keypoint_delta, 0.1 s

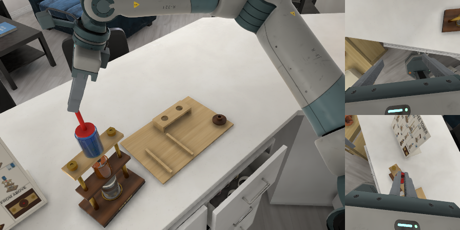R -263 403 466, -46 88 -11, -23 0 97, 11. L -373 553 84, 0 100 0, 54 0 84, 128. Base. Camera 829, -5 70 71, 100 7 0

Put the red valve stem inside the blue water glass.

R501524500498499504500499495 B500500500
